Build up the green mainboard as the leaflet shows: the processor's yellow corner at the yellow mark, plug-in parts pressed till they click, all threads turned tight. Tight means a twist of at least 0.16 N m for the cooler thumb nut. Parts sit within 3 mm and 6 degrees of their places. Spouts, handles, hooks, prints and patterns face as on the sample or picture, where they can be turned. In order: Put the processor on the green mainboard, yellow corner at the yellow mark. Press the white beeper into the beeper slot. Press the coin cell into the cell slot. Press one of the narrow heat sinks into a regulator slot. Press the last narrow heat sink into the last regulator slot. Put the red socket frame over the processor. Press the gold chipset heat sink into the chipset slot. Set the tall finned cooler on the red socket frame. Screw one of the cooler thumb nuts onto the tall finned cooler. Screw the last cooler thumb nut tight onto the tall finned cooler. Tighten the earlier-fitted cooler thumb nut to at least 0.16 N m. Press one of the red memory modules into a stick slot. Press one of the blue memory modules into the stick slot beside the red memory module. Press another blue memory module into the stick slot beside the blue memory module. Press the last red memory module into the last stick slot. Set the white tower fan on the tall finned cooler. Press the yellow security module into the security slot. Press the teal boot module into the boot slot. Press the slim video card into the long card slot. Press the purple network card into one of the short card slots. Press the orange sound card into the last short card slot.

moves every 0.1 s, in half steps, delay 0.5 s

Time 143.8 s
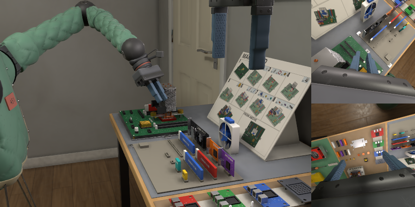C516 R530522377500600500474500597110e425494311 L506580532546579459434500425020e415504659

L537532415500538500500e594564442
L535550423499534497500e588574442
L524560445499524497500e570568451
L512558470498512499500e546554468
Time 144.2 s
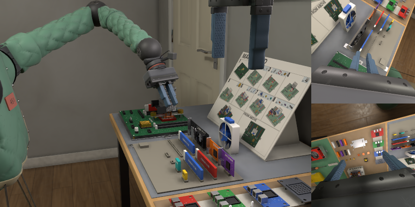C516 R530522377500600500474500597110e425494311 L514580515532579448415500447020e430505650

L502536492
hold
L497498501501500498500
hold
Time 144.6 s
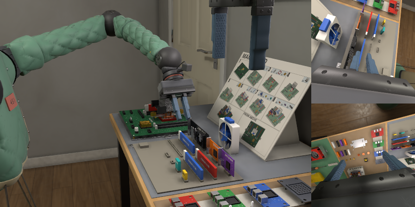C516 R530522377500600500474500597110e425494312 L522589498518579441404500471020e448515638

L497498501
L499508504
L497522503
L497530501
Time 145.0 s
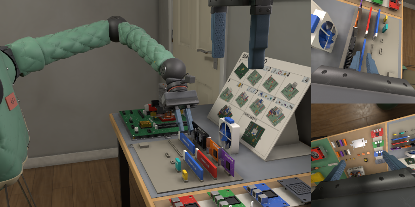C516 R530521378500600500474500597110e425494311 L523595495516579440403500474020e453521635

L497530501500502500500
L497526501
L497522501
L497512501
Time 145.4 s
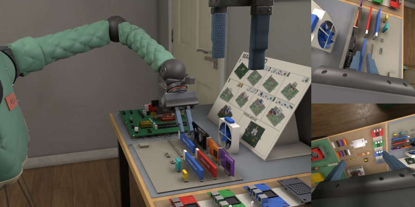C516 R530522377500600500474500597110e425494311 L523597495516579441403500474020e453522635

hold
hold
L497496501500500500480
hold
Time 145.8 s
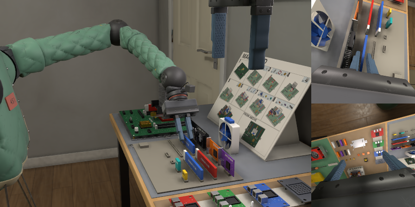C516 R530522378500600500474500597110e425494311 L523603495515579441403500475020e454526635

hold
hold
L497496501
L497476501
L497450503e496480499
